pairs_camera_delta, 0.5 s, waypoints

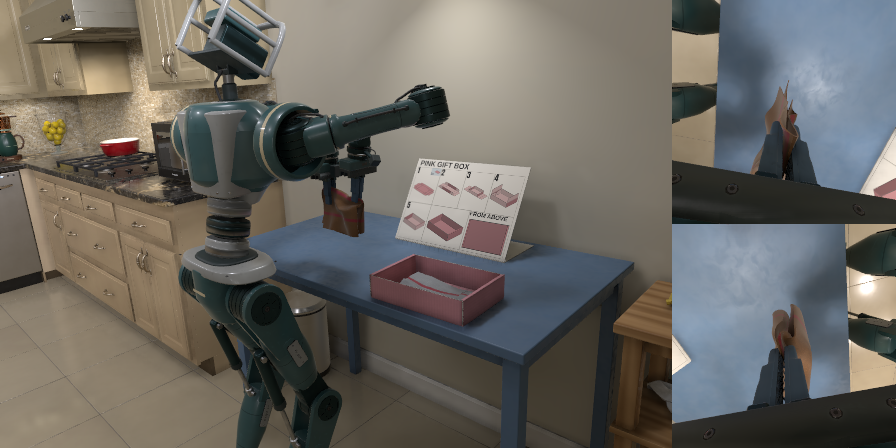R 61 -78 1526, -3 93 36, -73 23 -64, 4. L -17 -74 1610, 6 96 27, 73 -22 65, 5. Base. Camera 1374, -7 -96 -28

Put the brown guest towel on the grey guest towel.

R: position x=+0 y=+0 z=-1 rotation rx=+0.1 ry=+0.0 rz=+0.0 grip=-4 | L: position x=+0 y=+0 z=-1 rotation rx=+0.1 ry=+0.0 rz=+0.0 grip=-1 | base forward=-13 left=-62 turn_left=+0.0
